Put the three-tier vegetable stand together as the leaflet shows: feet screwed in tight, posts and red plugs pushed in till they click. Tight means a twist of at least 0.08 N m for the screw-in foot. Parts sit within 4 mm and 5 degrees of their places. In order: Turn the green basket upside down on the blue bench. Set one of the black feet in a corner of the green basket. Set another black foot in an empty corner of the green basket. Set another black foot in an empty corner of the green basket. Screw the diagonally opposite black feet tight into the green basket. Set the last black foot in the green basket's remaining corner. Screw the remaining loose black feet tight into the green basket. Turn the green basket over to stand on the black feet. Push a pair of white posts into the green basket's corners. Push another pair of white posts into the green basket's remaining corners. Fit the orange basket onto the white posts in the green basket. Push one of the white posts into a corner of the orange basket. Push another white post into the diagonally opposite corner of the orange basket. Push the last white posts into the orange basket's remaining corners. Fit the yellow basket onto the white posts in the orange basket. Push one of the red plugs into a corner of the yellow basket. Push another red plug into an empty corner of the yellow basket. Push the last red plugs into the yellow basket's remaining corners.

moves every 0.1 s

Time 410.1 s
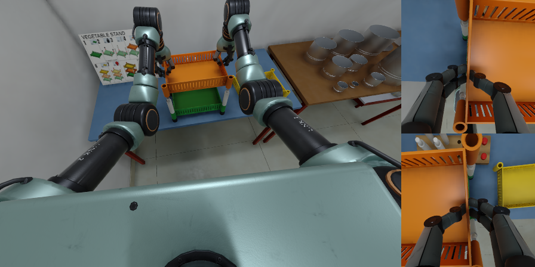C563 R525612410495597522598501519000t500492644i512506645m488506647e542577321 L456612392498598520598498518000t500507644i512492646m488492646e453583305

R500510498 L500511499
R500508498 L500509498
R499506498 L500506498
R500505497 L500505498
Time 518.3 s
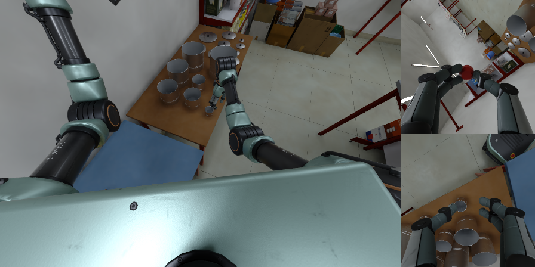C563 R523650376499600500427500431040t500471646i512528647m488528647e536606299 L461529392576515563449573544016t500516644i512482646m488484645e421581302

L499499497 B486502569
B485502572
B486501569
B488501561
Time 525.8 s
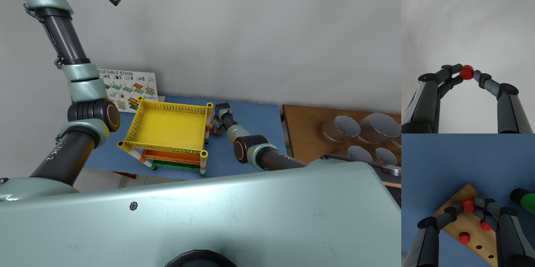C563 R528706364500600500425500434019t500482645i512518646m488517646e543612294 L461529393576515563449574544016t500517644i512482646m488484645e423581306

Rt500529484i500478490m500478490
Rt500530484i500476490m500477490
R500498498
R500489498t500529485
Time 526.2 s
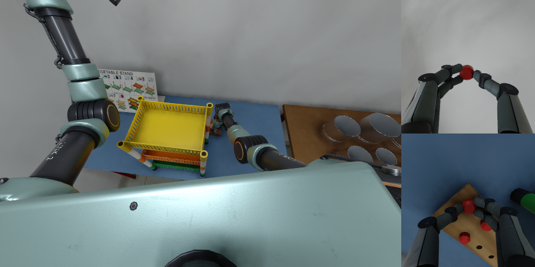C563 R528706364500600500425500434016t500484644i512518646m488516646e543612293 L461529393576515563449574544016t500517644i512482646m488484645e423581306

R500478499
R499469502500505500500
R497464505500511500500
R494464512500520501500
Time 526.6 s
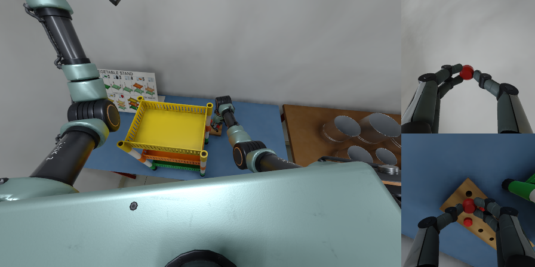C563 R527692366500600501418500443016t500484644i512518646m488516646e542615289 L461529393576515563449574544016t500517644i512482646m488484645e423581306

R492469516499528501500
R491469519499532500500
R491468519500533500500
R492468517500533501500
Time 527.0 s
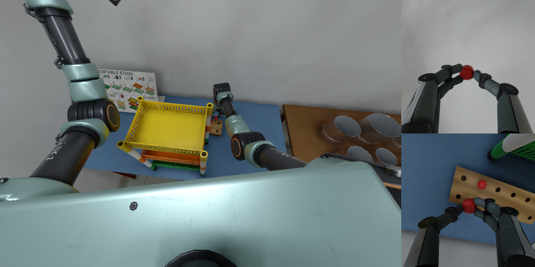C563 R523679374499600500401499488016t500484644i512518646m488516646e540610295 L461529393576515563449574544016t500517644i512482646m488484645e423581306

R492467515499533501500
R493466514499532500500
R493466514500532500500
R492465514500533500500
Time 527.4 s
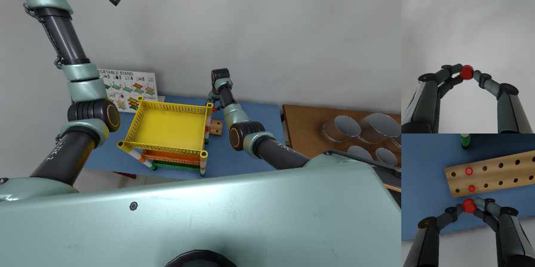C563 R519665381499600500407499536016t500484644i512518646m488516646e538604302 L461529393576515563449574544016t500517644i512482646m488484645e423581306

R492464513499534500500
R493464512499534500500
R493465510500533500500
R493463509500533500500
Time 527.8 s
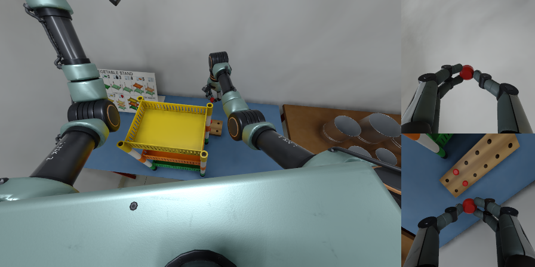C563 R516650387499600500436499577016t500484644i512518646m488516646e536596308 L461529393576515563449574544016t500517644i512482646m488484645e423581306

R494463508500533500500 Lt500474487i500526488m500524488
R494462508499533500500
R494463506499532500500t500528485i500475489m500476489
R494462505500533500500
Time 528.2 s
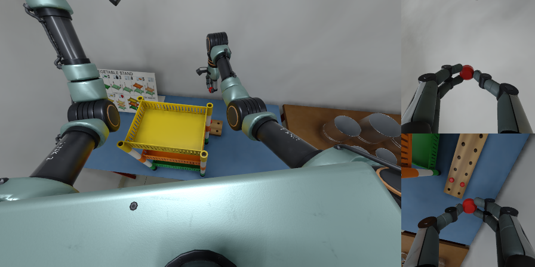C563 R513634390499600500480500598016t500484644i512518646m488516646e534587313 L461529393576515563449574544016t500517644i512483646m488484645e423581306

R494462504500533500500
R495462504500533499500
R495462502500533499500
R495461501500533500500
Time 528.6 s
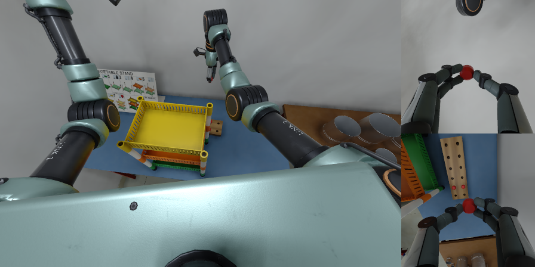C563 R510618393500600500529500596016t500484644i512518646m488516646e532579317 L461529393576515563449574544016t500517644i512483646m488484645e423581306

R496462500500532500500
R497467500500528499500
R497475499500521499500
R499485498500512500500
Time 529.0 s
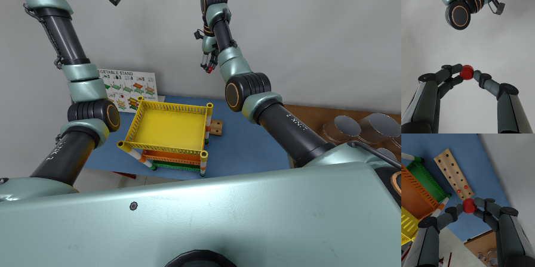C563 R509605393501600500562500578016t500484644i512518646m488516646e531570320 L461529393576515563449574544016t500517644i512483646m488484645e423581306

hold
hold
hold
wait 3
R502500497
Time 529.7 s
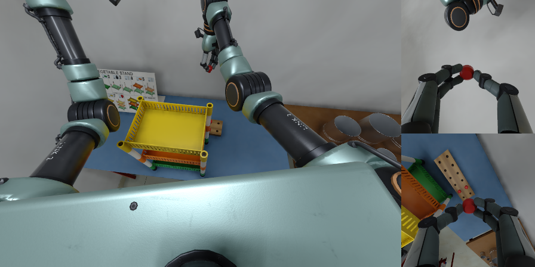C563 R509605393500600500563500578016t500484644i512518646m488516646e531570320 L461529393576515563449574544016t500517644i512483646m488484645e423581306

hold
R501499498
hold
hold
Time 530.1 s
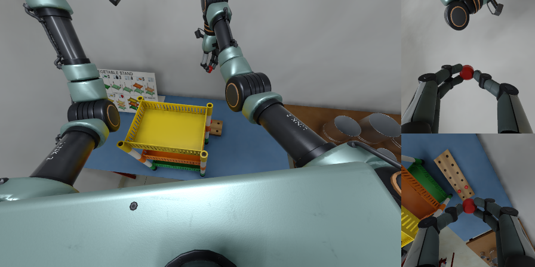C563 R509605393500600500563500578016t500484644i512518646m488516646e531571320 L461529393576515563449574544016t500517644i512483646m488484645e423581306

R501494498e501490502 L501494498e500494501
R501485498e501482502 L501486498e500486501
R501479498e501477502 L501479498e500480501
R501480497e501477501 L501479498e500479501
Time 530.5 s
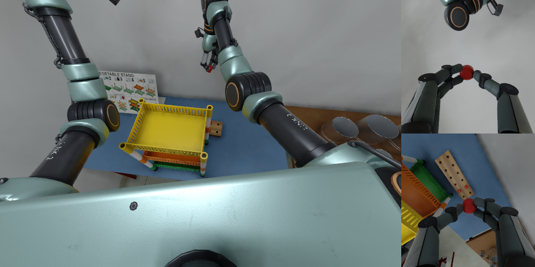C563 R509604393500600500563500578016t500484644i512518646m488516646e531570320 L461528392576515563449574544016t500517644i512483646m488484645e423581306

R501485497e501481501 L501484498e500484500
R501493498t500527486i500475488
hold
hold
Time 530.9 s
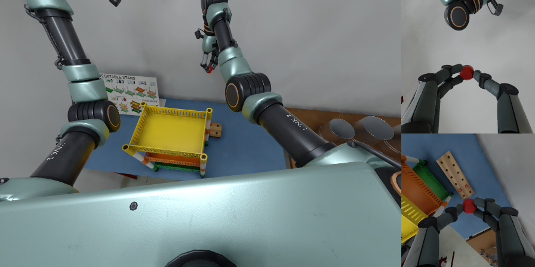C563 R509605393500600500563500578016t500484644i512518646m488516646e531571320 L461529393576515563449574544016t500517644i512483646m488484645e423582306

hold
hold
B499501502
B494506511
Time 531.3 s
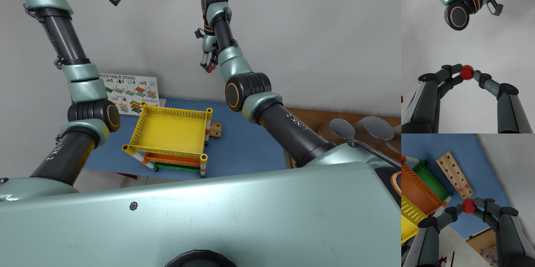C563 R509605393500600500563500578016t500484644i512518646m488516646e531571320 L461529392576515563449574544016t500517644i512483646m488484645e423581305

B484515526
B474524542
B466531555
B460536564
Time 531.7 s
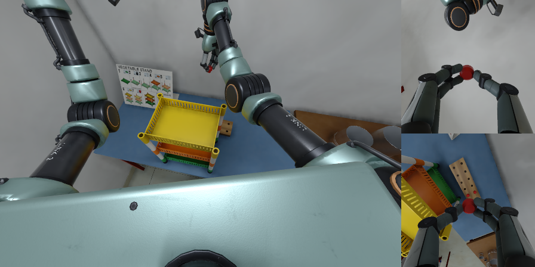C563 R508605392500600499563501578016t500484644i512518646m488516646e528571317 L461529391576516563448573544016t500517644i512483646m488484645e421582303

B459536565
B463533560
B469528553
B477521539
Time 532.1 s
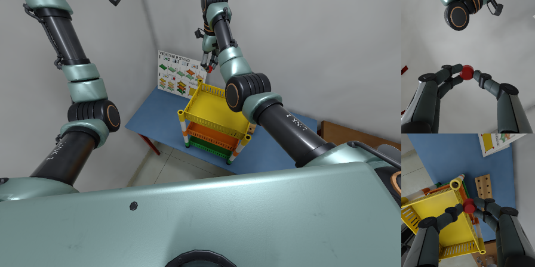C562 R510604393501600500563499578016t500484644i512518646m488516646e534571322 L462528393576514563449574545016t500517644i512483646m488484645e426582307

B488511521
hold
hold
hold
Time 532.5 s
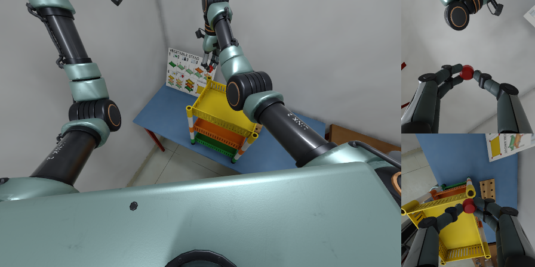C563 R510605394501600500563500578016t500484644i512518646m488516646e532570321 L462529393576515563449574544016t500517644i512483646m488484645e424581306

hold
hold
hold
hold
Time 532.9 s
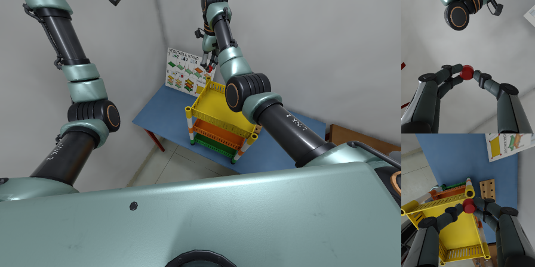C563 R509605393500600500563500578016t500484644i512518646m488516646e531571320 L461529392576515563449573544016t500517644i512483646m488484645e424582306

hold
hold
hold
R503505498 L501499498
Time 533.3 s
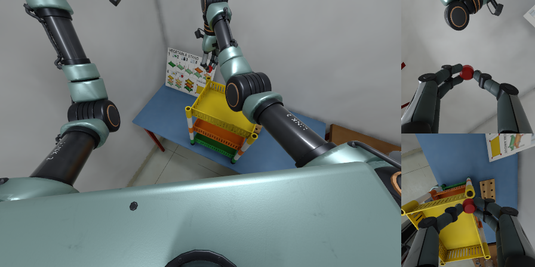C563 R509605393500600500563500578016t500484644i512518646m488516646e531570320 L461529393576515563449574544016t500517644i512483646m488484645e423581305

R504510496500501500500
R504509496
hold
hold
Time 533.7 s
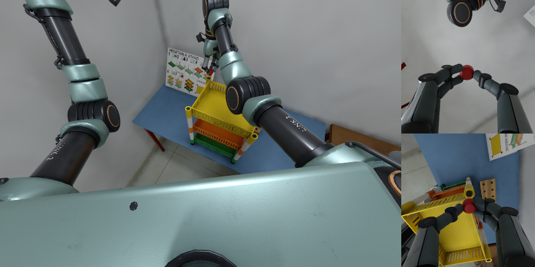C563 R510609393500600500564500577016t500484644i512518646m488516646e532573319 L461529392576515563449574544016t500517644i512483646m488484645e423582306

hold
R498503501502500499500
R495506503503500499500
R496508501
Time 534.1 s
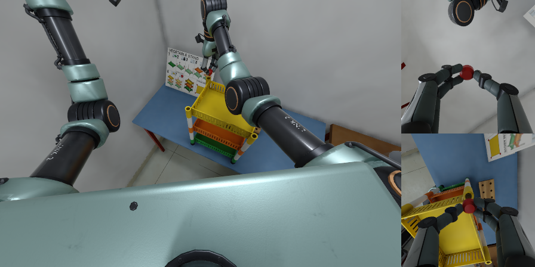C563 R509610394501600502564498577016t500484644i512518646m488516646e531573319 L461529392576515563449574544016t500517644i512483646m488484645e423582305

R499509499
R501510498
R501509498
R501507498
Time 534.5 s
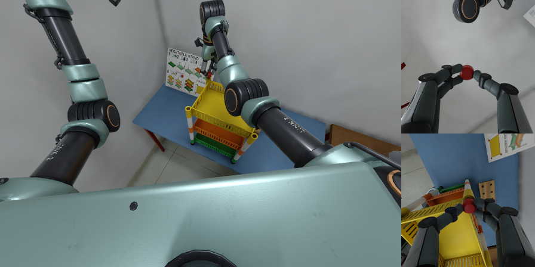C563 R509615394501600502564498577016t500484644i512518646m488516646e531574318 L461529392576515563449574544016t500517644i512483646m488484645e423582305

R501506498
R501505498
R501505498
R501504498
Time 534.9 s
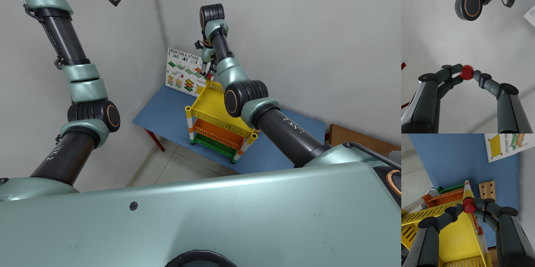C563 R509617395501600502564497577016t500484644i512518646m488516646e531575318 L461529393576515563449573544016t500517644i512483646m488484645e423582306

hold
hold
R501501498
R501502498
